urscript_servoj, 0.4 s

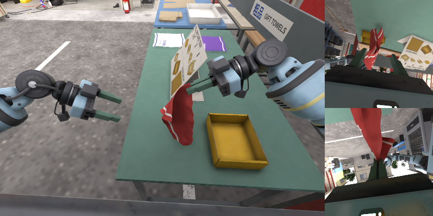R joints 77 38 -50 96 119 -70 127, 477 -62 1110, -16 89 -42, -99 -17 0, 3. L joints 67 61 -51 115 -72 55 -42, 451 167 1037, 15 -80 -58, 98 18 0, 69. Torso joints 476. Base. Camera 144 4 1395, 66 3 -75, 5 -100 0
servoj([1.3502, 0.6557, -0.8742, 1.6748, 2.0730, -1.2234, 2.2138]) # right
rq_move(248) # right
servoj([1.1674, 1.0652, -0.8928, 1.9997, -1.2577, 0.9620, -0.7367]) # left
rq_move(95) # left
set_torso([0.476])
set_base([0.000, 0.000, 0.0000])

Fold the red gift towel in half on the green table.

rq_move(243) # right
set_base([0.000, 0.000, -0.0001])
